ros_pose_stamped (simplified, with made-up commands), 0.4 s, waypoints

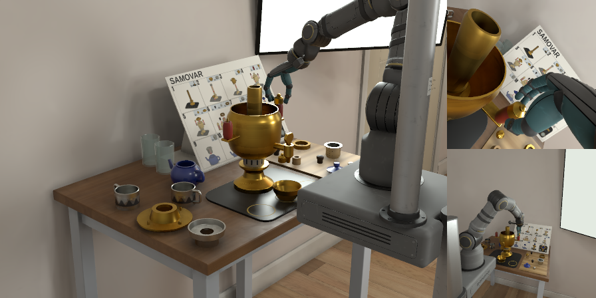R 496 -156 234, -1 0 -100, 99 12 -1, 33, tips 12 17 104, 20 62 105, 5 63 105. Base. Camera -581 1220 730, 64 -68 -35, -73 -68 -1
pose: {position: {x: 0.4957, y: -0.1555, z: 0.2344}, orientation: {x: -0.664, y: -0.747, z: 0.003, w: 0.002}}
gripper: {position: 0.0333}
thumb: {thumb_x: 0.0123, thumb_y: 0.0166, thumb_z: 0.1041}
index: {index_x: 0.0199, index_y: 0.0624, index_z: 0.1050}
middle: {middle_x: 0.0054, middle_y: 0.0626, middle_z: 0.1049}
base: {forward: 0.0000, left: 0.0000, turn_left: 0.000}

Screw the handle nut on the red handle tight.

pose: {position: {x: 0.4968, y: -0.1576, z: 0.2368}, orientation: {x: -0.293, y: -0.956, z: 0.000, w: -0.001}}
gripper: {position: 0.0331}
thumb: {thumb_x: 0.0124, thumb_y: 0.0164, thumb_z: 0.1041}
index: {index_x: 0.0199, index_y: 0.0619, index_z: 0.1049}
middle: {middle_x: 0.0054, middle_y: 0.0627, middle_z: 0.1048}
base: {forward: 0.0000, left: -0.0001, turn_left: 0.000}
